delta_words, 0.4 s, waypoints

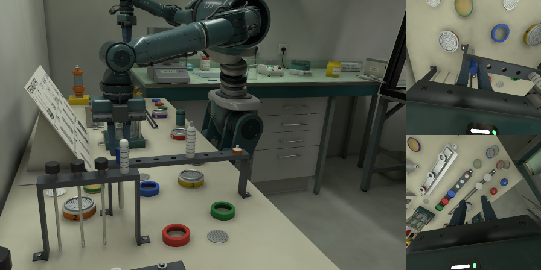R -358 120 1716, 0 100 0, 23 0 97, 34. L -175 291 735, 0 100 0, 95 0 32, 19. Base. Camera 449, 2 32 95, 100 -5 0

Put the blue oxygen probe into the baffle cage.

L up 16 close 18 B500500500
